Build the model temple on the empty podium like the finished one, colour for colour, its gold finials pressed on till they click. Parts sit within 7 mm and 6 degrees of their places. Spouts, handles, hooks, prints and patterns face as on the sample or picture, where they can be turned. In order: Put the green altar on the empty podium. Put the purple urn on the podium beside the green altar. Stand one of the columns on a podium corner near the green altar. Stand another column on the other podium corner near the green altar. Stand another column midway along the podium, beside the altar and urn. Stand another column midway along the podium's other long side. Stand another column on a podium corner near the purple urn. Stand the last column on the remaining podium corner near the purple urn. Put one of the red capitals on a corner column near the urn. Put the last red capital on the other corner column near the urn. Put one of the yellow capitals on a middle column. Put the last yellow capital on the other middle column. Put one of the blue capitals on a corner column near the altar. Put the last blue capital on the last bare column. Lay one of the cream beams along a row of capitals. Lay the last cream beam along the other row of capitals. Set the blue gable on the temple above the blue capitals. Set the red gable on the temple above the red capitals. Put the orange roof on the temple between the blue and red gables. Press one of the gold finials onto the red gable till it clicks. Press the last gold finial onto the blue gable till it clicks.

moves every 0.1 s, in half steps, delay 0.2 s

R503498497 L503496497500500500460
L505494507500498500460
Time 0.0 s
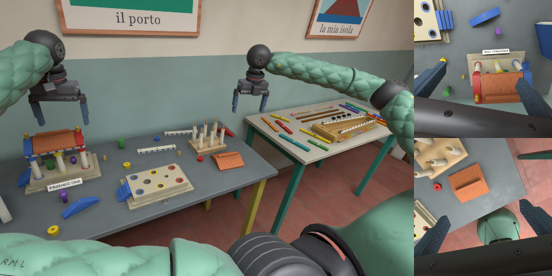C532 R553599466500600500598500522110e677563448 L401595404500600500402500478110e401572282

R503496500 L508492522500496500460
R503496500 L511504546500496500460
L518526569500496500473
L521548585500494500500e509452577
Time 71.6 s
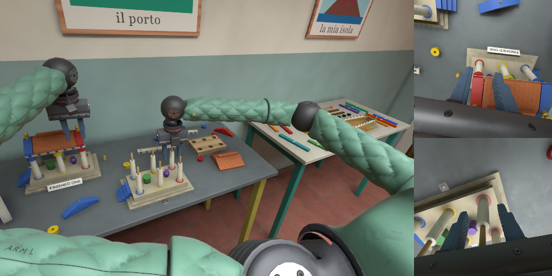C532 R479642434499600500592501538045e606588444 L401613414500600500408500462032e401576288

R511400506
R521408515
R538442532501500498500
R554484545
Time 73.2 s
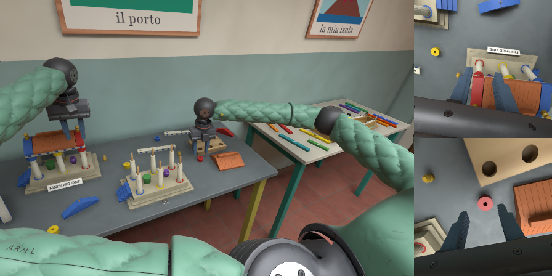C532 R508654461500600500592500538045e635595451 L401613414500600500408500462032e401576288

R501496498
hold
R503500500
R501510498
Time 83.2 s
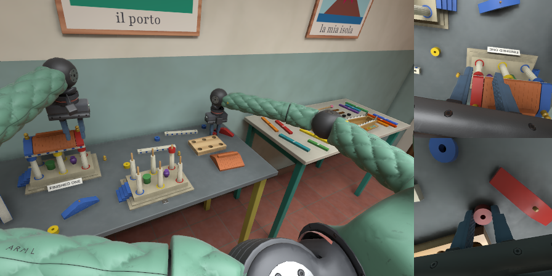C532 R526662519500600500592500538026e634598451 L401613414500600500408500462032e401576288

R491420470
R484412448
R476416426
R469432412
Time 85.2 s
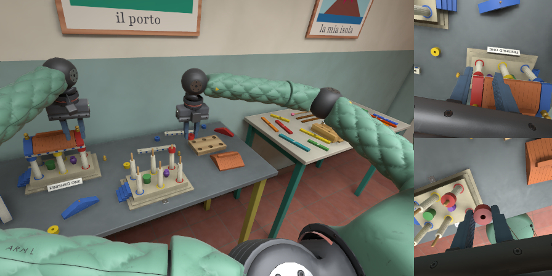C532 R495617434500600501592500538026e621575448 L401613414500600500408500462032e401576288

R484526448
R496528476
R502514491
hold
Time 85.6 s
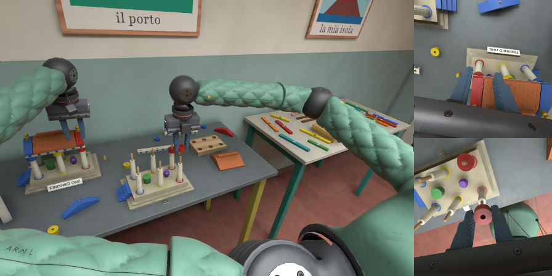C532 R489620417500600501592500538026e612575445 L401613414500600500408500462032e401576288

hold
hold
R501504498
R503512500
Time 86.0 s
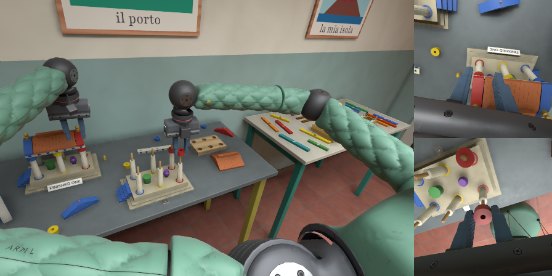C532 R489622416500600500592500538026e612577445 L401613414500600500408500462032e401576288

R503514500
R503512500
R501514498
R501520498
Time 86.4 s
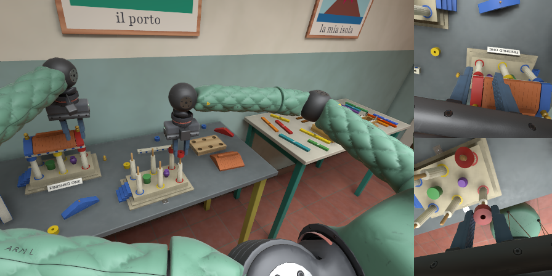C532 R489624416500600500592500538026e612578446 L401613414500600500408500462032e401576288

R503526497
R503530497
R503524500
R503514500
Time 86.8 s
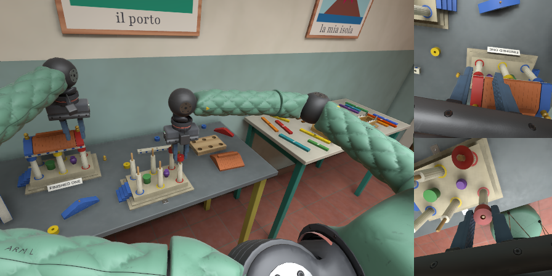C532 R489629416500600500592500538026e612580446 L401613414500600500408500462032e401576288

hold
hold
R501498498
hold
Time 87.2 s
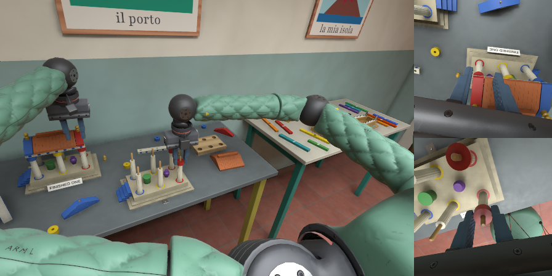C532 R489633416500600500592500538026e612583446 L401613414500600500408500462032e401576288

R501498498500500500516 L503496500500500500514
hold
hold
L503496497
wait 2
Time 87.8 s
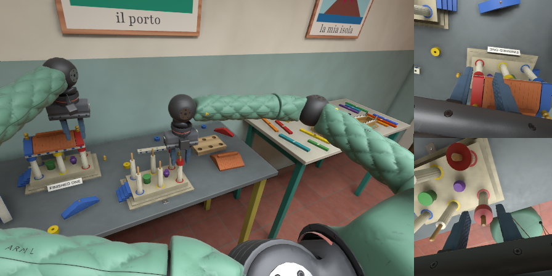C532 R489633416500600500592500538042e612583446 L401613414500600500408500462032e401576288

hold
hold
R503494500 L504494501
R503480500 L512490507500494500500
R506464499 L523490516500488500500
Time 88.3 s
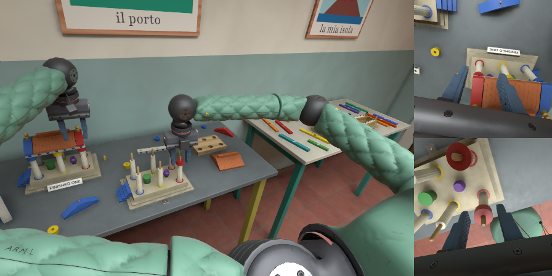C532 R489633416500600500592500538042e612583446 L401613414500600500408500462046e401576288

R518442507 L541508532500486500500
R536428517 L557534547500488500500
R557430529 L568552556500488500500e505482566
R573446537 L568560556500486500500e506484568
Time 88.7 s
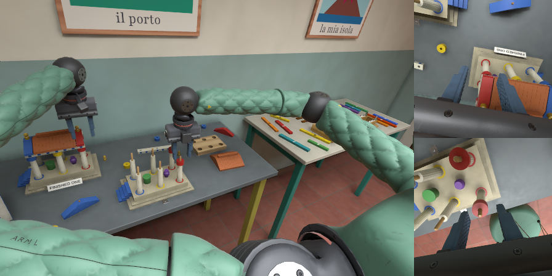C532 R491625418500600500592500538042e613579446 L407615419500600500411500455046e401574292

R584462543 L563566552500486500500e508486569
R588474547 L560572550500486500500
R590484549 L555578546500486500500
R591488547 L551584539502486501500
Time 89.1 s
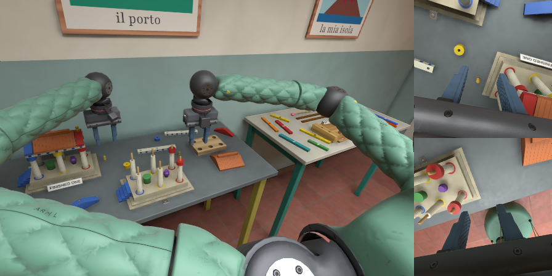C532 R506615426500600500592500538042e627574449 L420629431500600500416500446046e402571304

R588494544 L540586530503488500500e510508560
R582496542 L529586521501488498500
R564496532e556506502 L517570514501486498500
R545496521e531502500 L509550505502488501500
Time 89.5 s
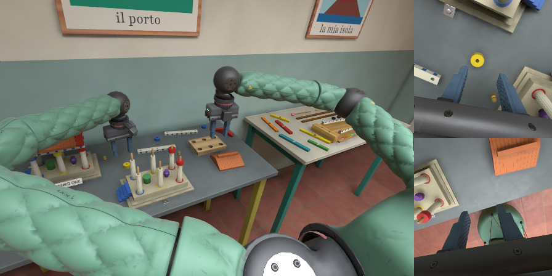C532 R525613436500600500592500538042e647574452 L430648439500600500421500438046e403571316

R522496508 L503524500502492501500
R509498502
hold
hold
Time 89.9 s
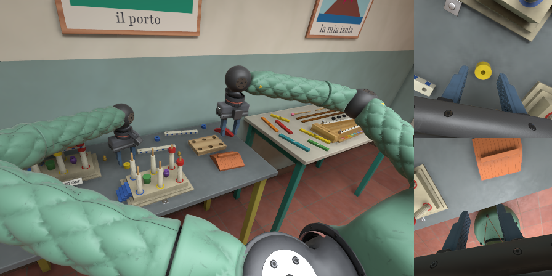C532 R533613441500600500592500538042e657574452 L431657440500600500426500432046e404574319

hold
hold
hold
L500494497
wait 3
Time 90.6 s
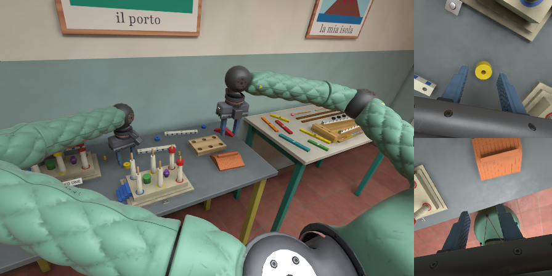C532 R533613441500600500592500538042e658575452 L431657440500600500426500432046e404574319

L501510498
L501522498
L501524498
L501516498
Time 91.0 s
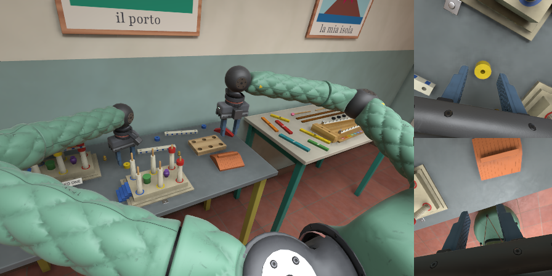C532 R533613441500600500592500538042e657575452 L431658440500600500426500432046e404574319

hold
L503500497
hold
hold
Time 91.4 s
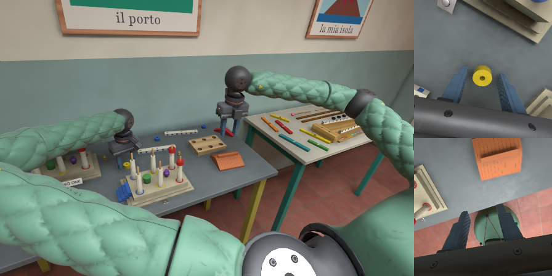C532 R533614441500600500592500538042e657575452 L431662440500600500426500432046e404575320

L503496500500500500460
L503496500500500500460
L501496498500500500460
L501496498500500500473
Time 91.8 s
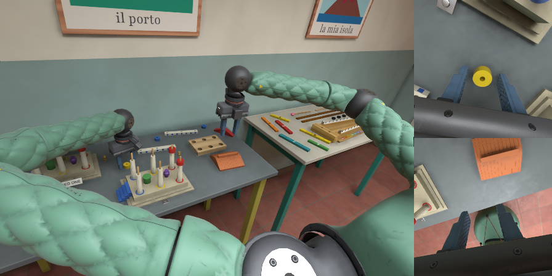C532 R533613441500600500592500538042e657575452 L431662440500600500426500432038e404576320

L501492498
L501480498
L503460497
L508434496e503482505
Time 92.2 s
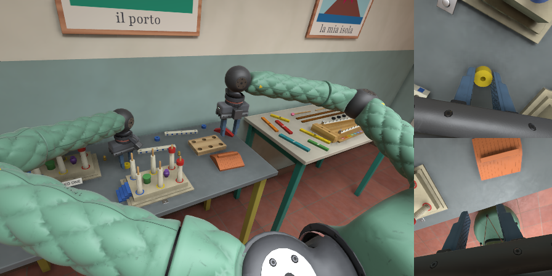C532 R533613441500600500592500538042e657575452 L431662440500600500426500432025e404576320

L514412493e503474500
L527400486e503474497
L543404479e503478497
L558414470e503480497
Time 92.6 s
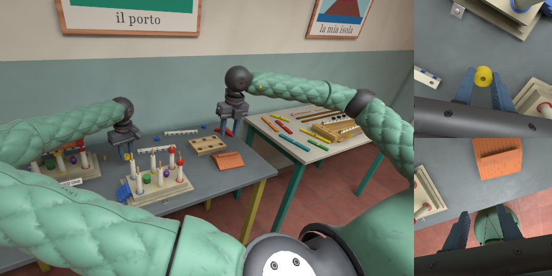C532 R533613441500600500592500538042e658574452 L433648439500600500426500432025e404572318

L567424467
L575428463
L577432460
L575440463
